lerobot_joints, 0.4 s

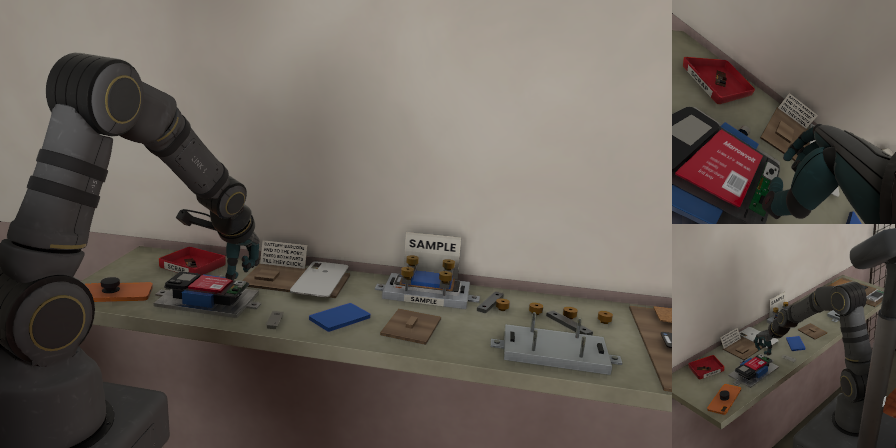R joints 26 16 14 116 17 12 -16, 516 -68 52, 1 12 -99, 98 -18 -1, 15, tips 14 20 91, 14 59 92, 6 37 62. Torso joints 538. Base. Camera -526 -501 512, 93 23 -30, 24 -97 2
{"j1.pos": 26.5, "j2.pos": 16.3, "j3.pos": 14.2, "j4.pos": 116.2, "j5.pos": 16.6, "j6.pos": 12.5, "j7.pos": -16.2, "grip.pos": 19, "thumb_x.pos": 13.5, "thumb_y.pos": 19.7, "thumb_z.pos": 90.8, "index_x.pos": 14.0, "index_y.pos": 58.5, "index_z.pos": 91.8, "middle_x.pos": 5.6, "middle_y.pos": 37.0, "middle_z.pos": 61.8, "t1.pos": 537.6, "forward.pos": 0.0, "left.pos": 0.0, "turn_left.pos": 0.0}

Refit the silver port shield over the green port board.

{"j1.pos": -27.3, "j2.pos": 11.9, "j3.pos": -39.5, "j4.pos": 121.6, "j5.pos": -29.0, "j6.pos": 18.4, "j7.pos": 61.8, "grip.pos": 20, "thumb_x.pos": 14.0, "thumb_y.pos": 20.0, "thumb_z.pos": 90.8, "index_x.pos": 14.0, "index_y.pos": 58.6, "index_z.pos": 91.8, "middle_x.pos": 5.6, "middle_y.pos": 36.9, "middle_z.pos": 61.6, "t1.pos": 537.6, "forward.pos": -0.2, "left.pos": 0.0, "turn_left.pos": 0.0}
